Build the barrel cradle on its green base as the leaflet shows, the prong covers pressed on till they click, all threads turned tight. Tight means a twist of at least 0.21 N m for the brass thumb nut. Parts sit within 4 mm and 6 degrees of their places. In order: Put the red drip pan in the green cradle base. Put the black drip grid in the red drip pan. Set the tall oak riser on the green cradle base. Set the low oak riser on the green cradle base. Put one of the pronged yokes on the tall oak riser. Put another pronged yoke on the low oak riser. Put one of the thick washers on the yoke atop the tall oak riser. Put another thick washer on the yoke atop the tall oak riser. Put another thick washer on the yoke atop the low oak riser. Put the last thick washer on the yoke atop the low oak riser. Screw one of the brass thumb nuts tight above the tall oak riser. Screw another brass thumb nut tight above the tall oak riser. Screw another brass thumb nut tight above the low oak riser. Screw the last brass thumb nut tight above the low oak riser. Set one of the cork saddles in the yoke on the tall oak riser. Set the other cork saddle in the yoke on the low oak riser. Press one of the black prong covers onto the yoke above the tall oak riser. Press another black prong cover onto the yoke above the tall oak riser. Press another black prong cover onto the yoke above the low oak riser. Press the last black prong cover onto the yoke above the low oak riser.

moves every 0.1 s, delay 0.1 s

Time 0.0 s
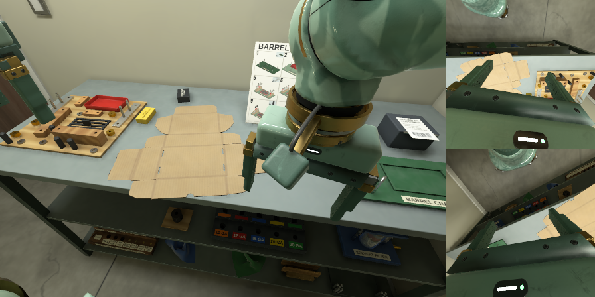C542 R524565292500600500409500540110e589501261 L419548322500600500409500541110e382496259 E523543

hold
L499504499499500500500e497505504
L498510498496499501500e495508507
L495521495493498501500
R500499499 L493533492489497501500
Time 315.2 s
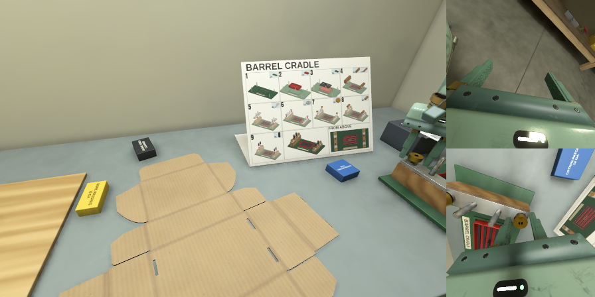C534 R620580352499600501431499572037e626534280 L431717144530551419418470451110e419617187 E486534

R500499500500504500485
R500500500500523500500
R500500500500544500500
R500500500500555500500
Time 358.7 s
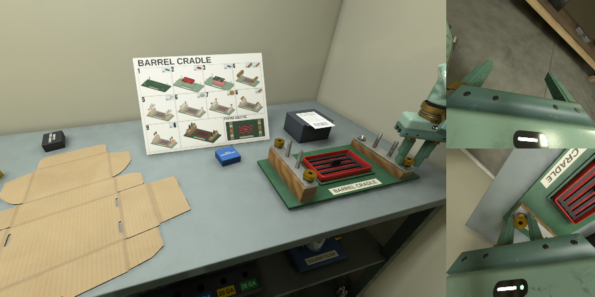C534 R621585356500600501406500533027e624542284 L430717144529551419418470451110e419617187 E486534

R499499500500453500509
R499499500500443500500
R501500499499443500500
R501500499499444500500
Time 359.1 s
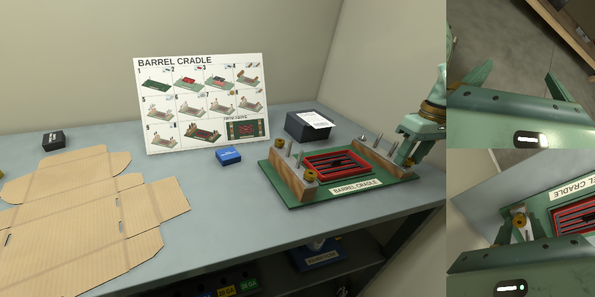C534 R621585356500600501405500470036e624541284 L431717144529551419418470451110e419617187 E486534

R500500500500443500500
R500500500500443500500
R500499500500443500500
R500499500500442500500
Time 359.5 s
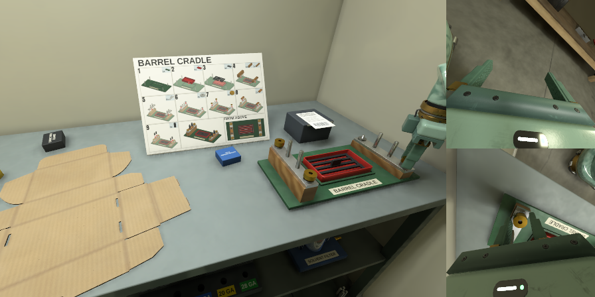C534 R621585356500600501458501409036e624540284 L431717144529551419418470451110e419617187 E486534

R500499499500443500500e501494498
R500500499500443499500
R500499500500443500500
R500500500500443500500
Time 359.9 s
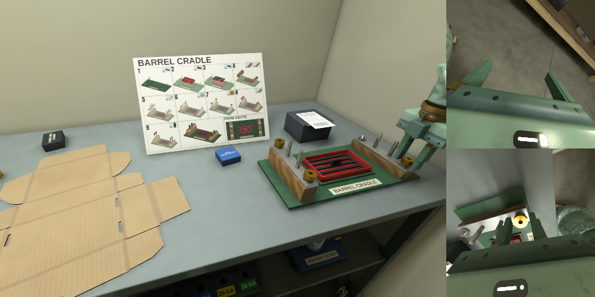C534 R621585356500600501539501408036e624539284 L431717144529551419418470451110e419617187 E486534

R500500500500443500500
R500499499500443500500
R500499499500443500500
R500500500500443500500
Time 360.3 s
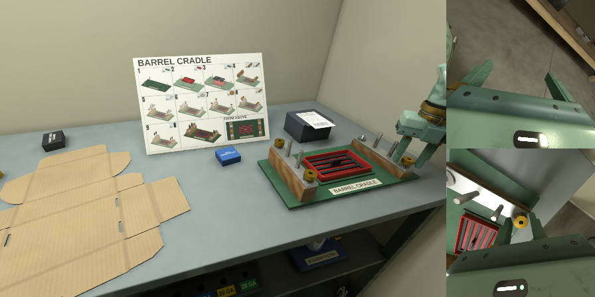C534 R621585356500600501594501467036e624538283 L431717144529551419418470451110e419617187 E486534

R500500500500443500500
R500499500500443500500
R500499499500443500500
R500499499500443500500
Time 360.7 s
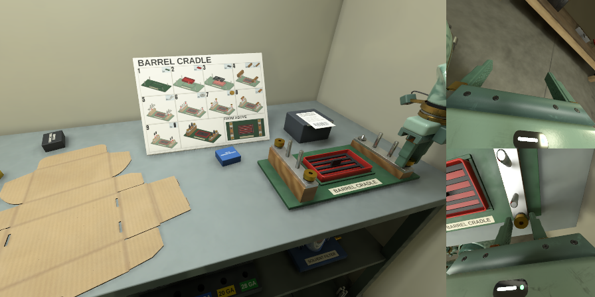C534 R621585356500600501588500548036e624537283 L430717144529551419418470451110e419617187 E486534

R500500500500443500500e500493500
R500499500500443500500
R500499499500443499500
R500500499500443499500
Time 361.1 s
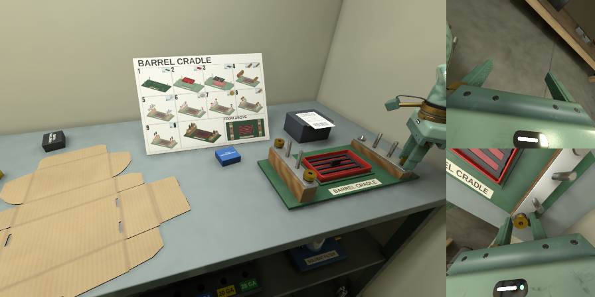C534 R621586356500600501524499597036e624536283 L431717144530551419418470451110e420617187 E486534

R500500500499443500500
R500499500499443500500
R500499500499446500500
R500499499500466500500
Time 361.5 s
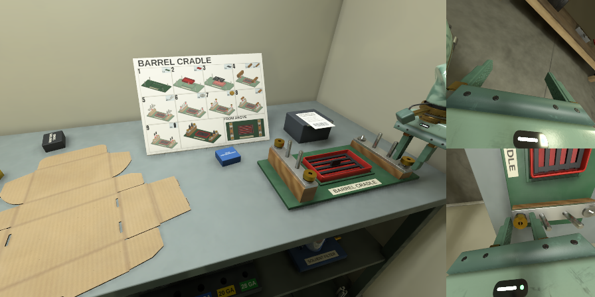C534 R621586356500600501445499583036e624535283 L431717144530551419418470451110e420617187 E486534

R500500499500487500500
hold
hold
R500499500500523500486
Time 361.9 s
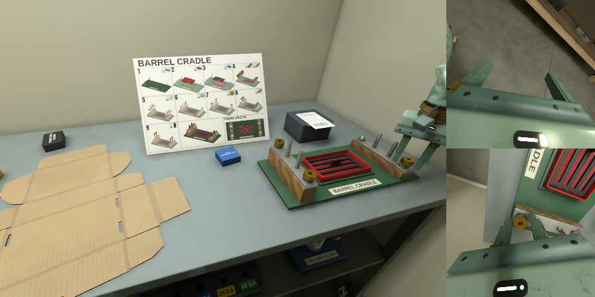C534 R621586356500600501428499570036e624535283 L430717144529551419418470451110e420617187 E486534

R500499500500546500500
R500499500501556500500
R500499500501557500500
R500499500501558500492
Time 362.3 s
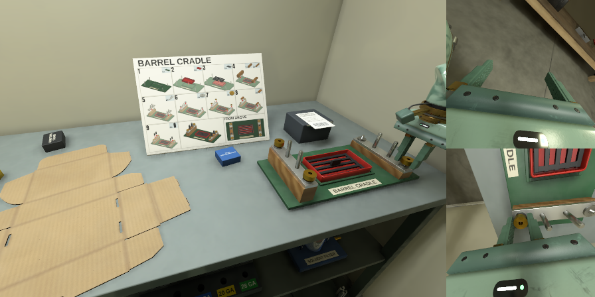C534 R621586356500600501484499599028e624536283 L430717144529551419418470451110e420617187 E486534

R500499500501557500500
R500499500501557500500
R500499500501558500500
R500499499501558500500
